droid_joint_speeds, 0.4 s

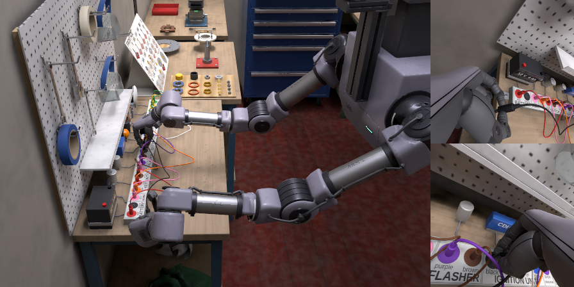R joints 37 15 60 -4 -61 28, 667 -464 57, 6 -1 -100, 85 -53 5, 3, tips 15 35 125, 21 53 126, 5 53 126, -11 40 60, -27 37 55. L joints 48 -9 51 39 -76 37, 673 0 120, -29 -86 -42, -86 5 51, 1, tips 15 -34 108, 22 -56 109, 5 -45 63, -12 -43 56, -28 -40 51. Torso joints 523. Base. Camera 676 949 1000, -16 -81 -56, -98 19 0

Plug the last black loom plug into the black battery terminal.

[0.00, -0.01, -0.02, -0.01, 0.01, 0.01, 1.00, 0.007, 0.034, -0.031, -0.001, -0.019, -0.013, 0.000, -0.019, -0.016, 0.000, 0.003, -0.004, 0.000, 0.003, -0.006, 0.00, 0.00, 0.00, 0.00, 0.00, 0.00, 1.00, 0.000, 0.000, 0.000, 0.000, 0.000, 0.000, 0.000, 0.000, 0.000, 0.000, 0.000, 0.000, 0.000, 0.000, 0.000, 0.000, 0.000, 0.000, 0.000]
